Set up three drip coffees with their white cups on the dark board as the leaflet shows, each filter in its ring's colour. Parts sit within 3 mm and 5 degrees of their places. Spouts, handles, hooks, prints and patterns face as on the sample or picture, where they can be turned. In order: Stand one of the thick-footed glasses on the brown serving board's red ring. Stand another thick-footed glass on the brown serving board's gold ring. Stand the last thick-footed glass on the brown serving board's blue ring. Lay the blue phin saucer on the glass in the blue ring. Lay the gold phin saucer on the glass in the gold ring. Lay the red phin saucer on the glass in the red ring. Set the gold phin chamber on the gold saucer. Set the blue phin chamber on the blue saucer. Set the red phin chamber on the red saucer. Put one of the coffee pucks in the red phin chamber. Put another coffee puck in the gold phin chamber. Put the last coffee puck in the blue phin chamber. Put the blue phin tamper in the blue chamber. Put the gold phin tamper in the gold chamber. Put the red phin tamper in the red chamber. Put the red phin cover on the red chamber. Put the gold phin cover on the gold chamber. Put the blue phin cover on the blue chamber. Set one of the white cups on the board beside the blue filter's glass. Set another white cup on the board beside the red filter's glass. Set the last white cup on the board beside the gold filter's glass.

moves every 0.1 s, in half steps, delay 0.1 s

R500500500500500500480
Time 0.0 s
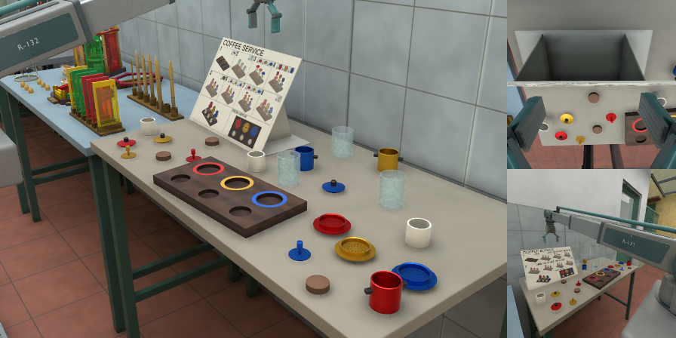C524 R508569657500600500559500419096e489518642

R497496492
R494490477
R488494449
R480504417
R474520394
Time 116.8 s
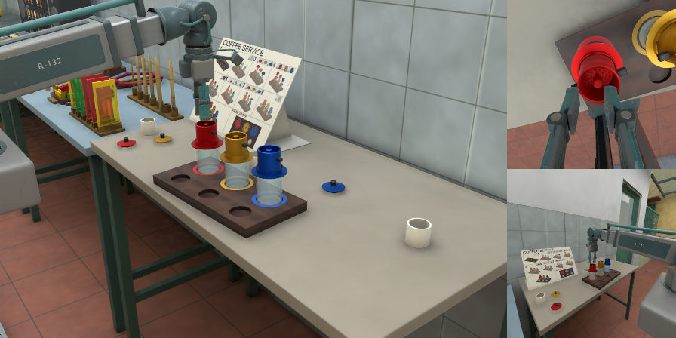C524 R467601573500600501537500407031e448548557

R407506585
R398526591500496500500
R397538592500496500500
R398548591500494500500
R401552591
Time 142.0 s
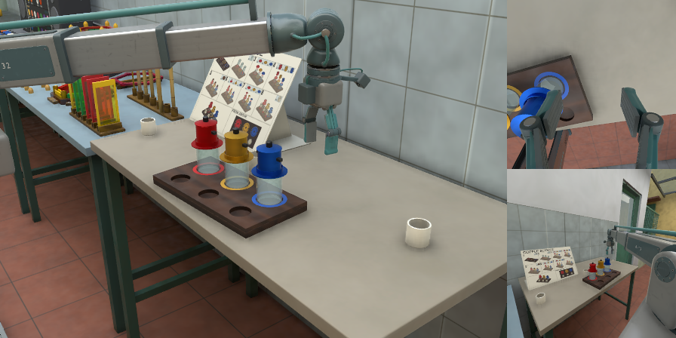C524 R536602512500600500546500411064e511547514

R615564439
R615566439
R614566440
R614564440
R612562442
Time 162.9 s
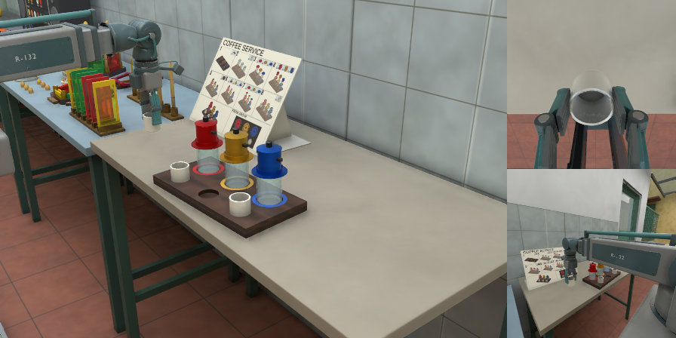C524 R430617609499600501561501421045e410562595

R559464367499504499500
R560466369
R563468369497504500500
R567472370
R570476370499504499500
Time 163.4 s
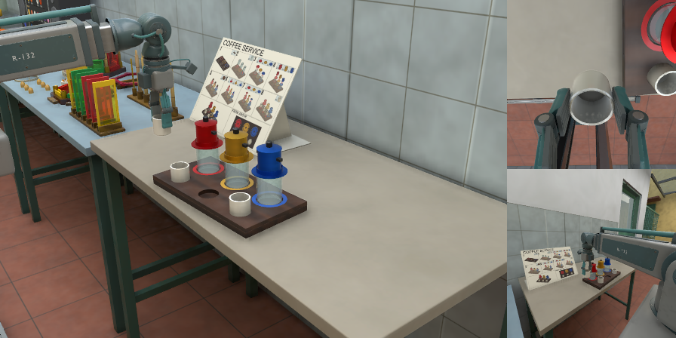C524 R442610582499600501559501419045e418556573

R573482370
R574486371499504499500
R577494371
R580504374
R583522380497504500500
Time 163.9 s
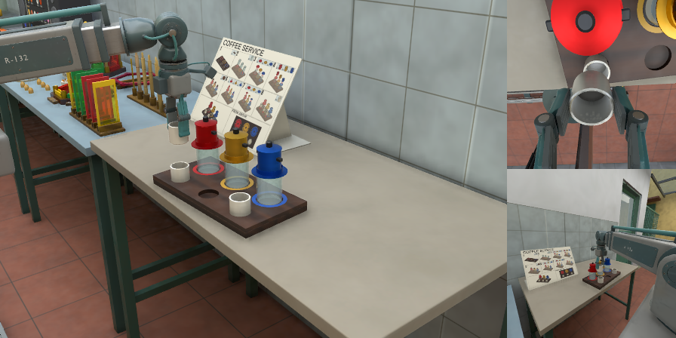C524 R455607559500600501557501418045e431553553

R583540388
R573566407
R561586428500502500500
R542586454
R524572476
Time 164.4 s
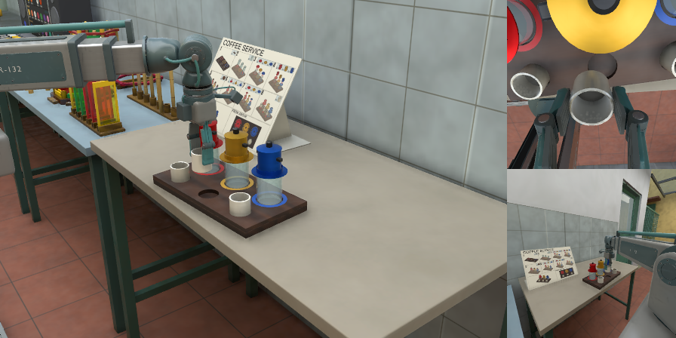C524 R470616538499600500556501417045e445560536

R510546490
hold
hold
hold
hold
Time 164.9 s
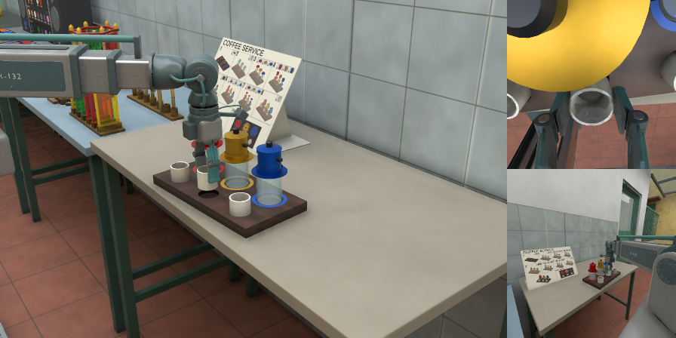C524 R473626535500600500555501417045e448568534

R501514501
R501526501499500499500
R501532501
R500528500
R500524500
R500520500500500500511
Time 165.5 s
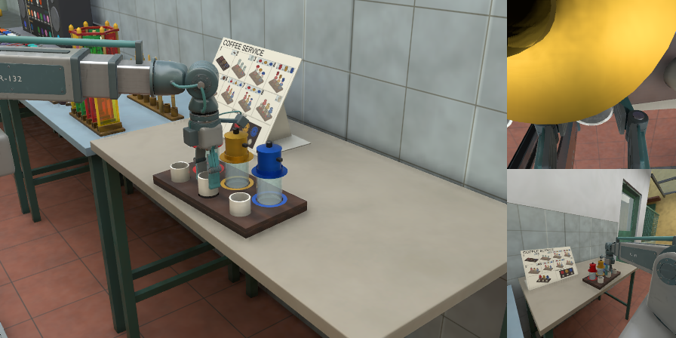C524 R473630535500600500555500417045e448571534

R500514500
hold
hold
hold
hold
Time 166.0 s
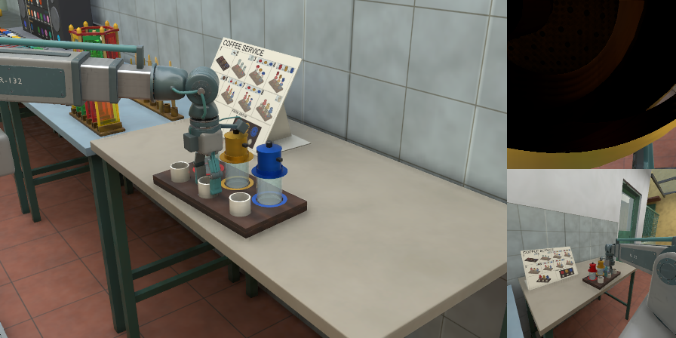C524 R473633535500600500555500417056e448574534

R500484500
R497466500
R489436500
R480412500500500500540
R467390499
R459376499
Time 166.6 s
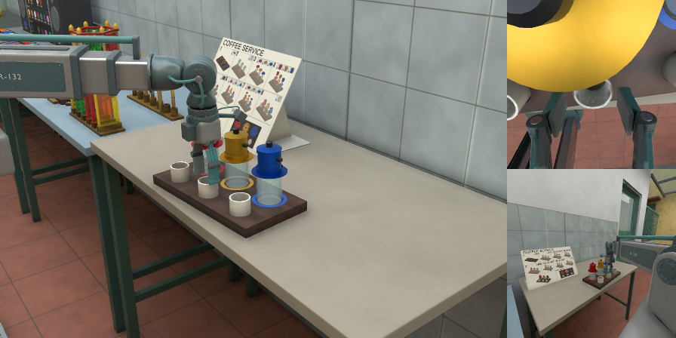C524 R472627535500600500555500417056e447567534

R453370499
R453374499
R458396498
R465426499
R476458499
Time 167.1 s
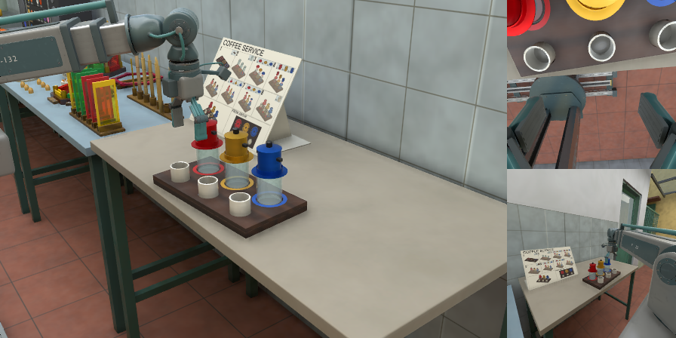C524 R463600535501600500555500417096e438547534

hold
hold
R500498500
hold
hold
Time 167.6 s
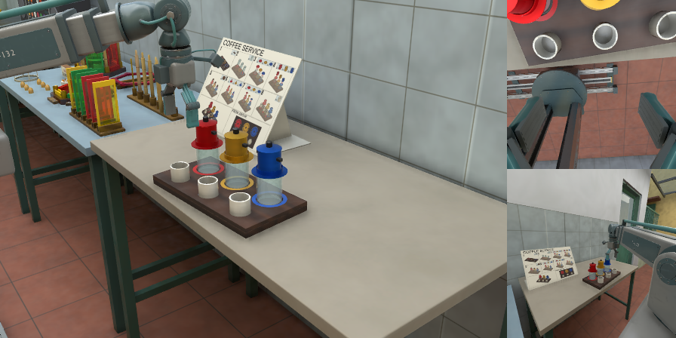C524 R460595534500600500555500417096e436543534

hold
hold
hold
hold
hold
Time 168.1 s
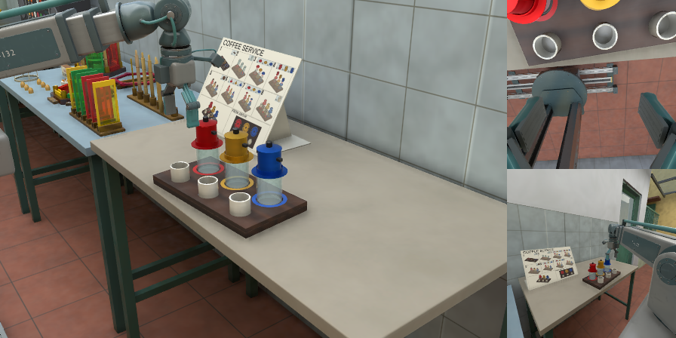C524 R460595534500600500555500417096e436543534

done
